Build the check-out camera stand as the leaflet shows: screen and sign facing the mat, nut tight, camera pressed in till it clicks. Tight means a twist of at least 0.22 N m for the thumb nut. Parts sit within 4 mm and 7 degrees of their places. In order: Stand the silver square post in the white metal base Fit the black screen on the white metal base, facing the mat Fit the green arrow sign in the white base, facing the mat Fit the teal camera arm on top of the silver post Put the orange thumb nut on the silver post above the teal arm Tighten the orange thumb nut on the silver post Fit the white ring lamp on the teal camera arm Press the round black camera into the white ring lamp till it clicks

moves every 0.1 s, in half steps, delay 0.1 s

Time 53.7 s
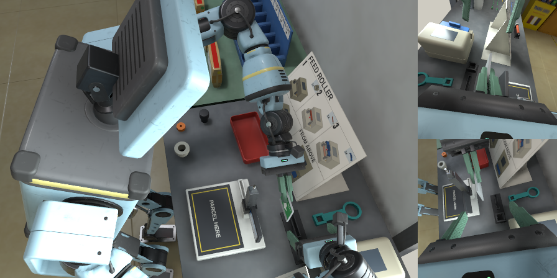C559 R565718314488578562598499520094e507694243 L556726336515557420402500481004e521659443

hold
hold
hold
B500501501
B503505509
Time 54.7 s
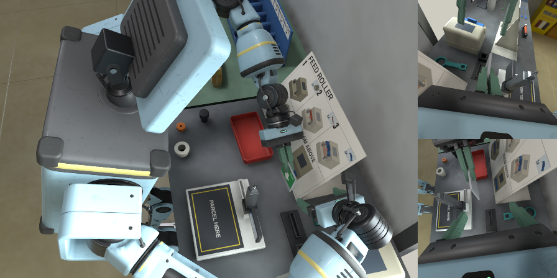C559 R575718342480578560595500532094e523694260 L561724363525557422405499469004e514655461

B509518534
B505508517
hold
hold
hold
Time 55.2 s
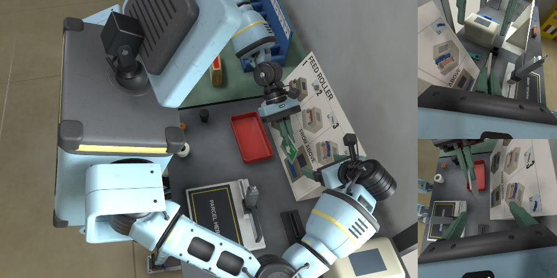C559 R579718360475578558592500540094e537694279 L563724380532557424408499461004e507655477

hold
hold
hold
hold
R500500500
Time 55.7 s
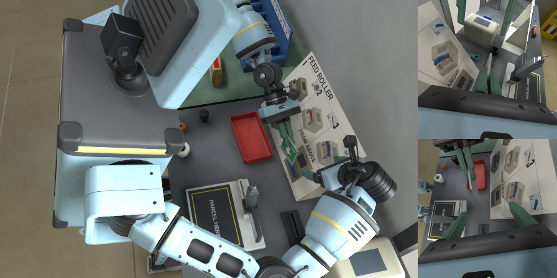C559 R579718360475578558592499540094e536694278 L563724380532557424408499461004e507655477

hold
hold
L489508496500502500500
L475518487500504500500
L456532479500508500500
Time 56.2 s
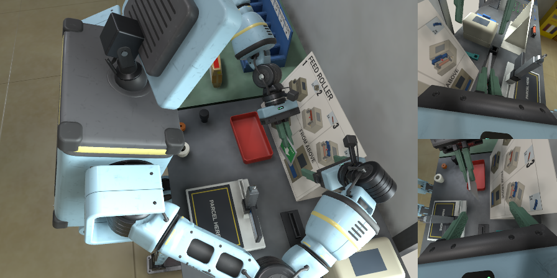C559 R579718360475578558592499540094e536694278 L560726378531557424407499462004e507656476

L442542474500510500500
L434550471500512500500
L428552467500514500500
L426554467500514500500
L424554465500514500500
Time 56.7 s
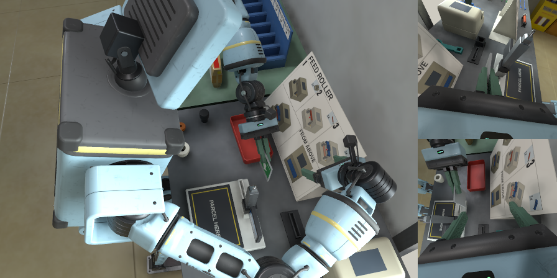C559 R579718360475578558592499540094e536694278 L544738371523557421404500472004e510659473

L435552469500512500500
L447548475500510500500
L465540484
L482532494500502500500
L494520499
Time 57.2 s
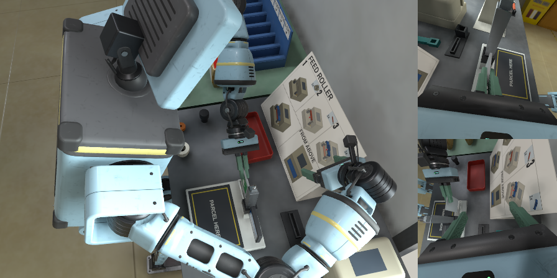C559 R579718360475578558592499540094e536694278 L529752364516557420402500481004e515668465

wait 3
L500500500
hold
hold
L500502500
L502506499
L503508498
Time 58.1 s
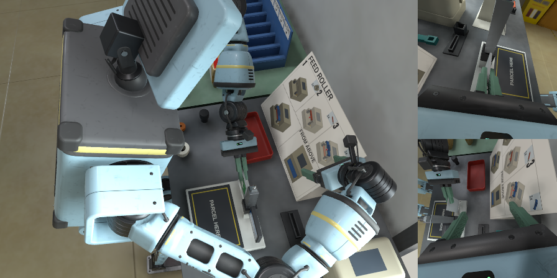C559 R579718360475578558592499540094e536694278 L529753364516557420402500481004e515669465

L503510498500502497500
L503510498
L500510497
L500510497
L500512500
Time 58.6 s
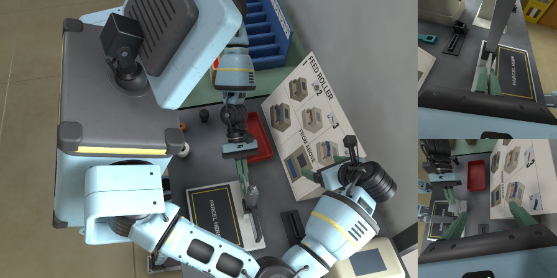C559 R579718360475578558592499540094e536694278 L530756364516557419402501482004e515671464

L500500500
hold
hold
hold
hold
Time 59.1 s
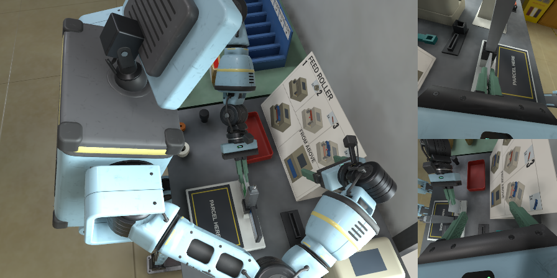C559 R579718360475578558592499540094e536694278 L530756364516557420402501482004e516672464

hold
hold
L502496499502500499500
L502494499
L500496500
L498500501500498500500
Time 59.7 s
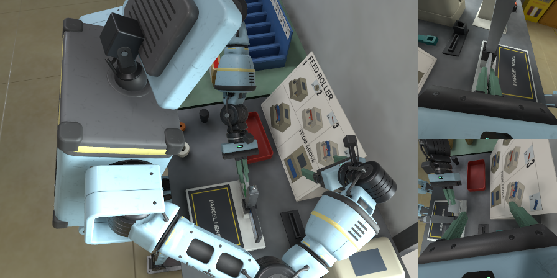C559 R579718360475578558592499540094e536694278 L530755363516558420402502482004e516670463

L498504501
L500508500
L500510500
L500512500
L502514499
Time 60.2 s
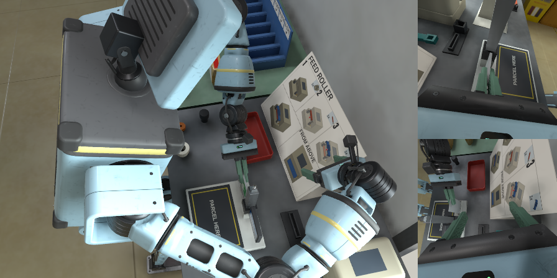C559 R579718360475578558592499540094e536694278 L530756364517558420402502481004e516671463

L500514497
L502510499
L502512499
L502512499
L500512497
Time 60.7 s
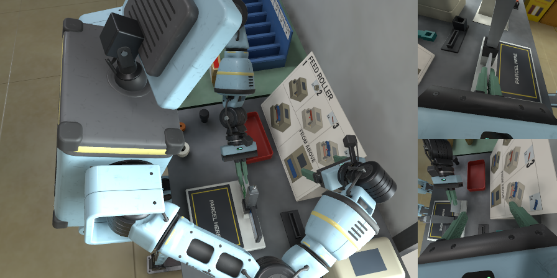C559 R578718360475578558592499540094e536694278 L530759364516558420402502481004e516675464

hold
L502500499500500500500
hold
hold
hold
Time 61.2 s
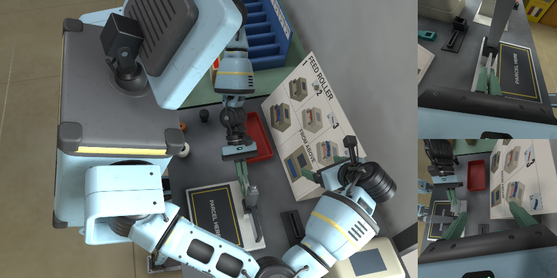C559 R579718360475578558592500540094e536694278 L530759364516557420402501481004e516675464

hold
hold
L500500497
L501496494503500500500
L501494494
hold
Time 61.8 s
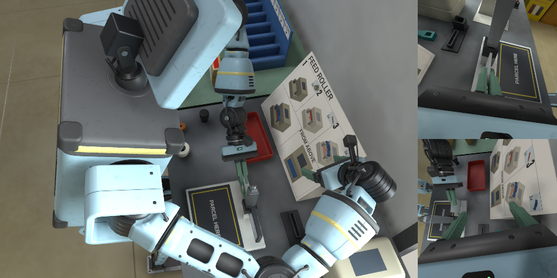C559 R579718360475578558592499540094e536694278 L530759364516559421402502481004e516673462

L500498497
L500504497
L500508497
L500510497
L500514497
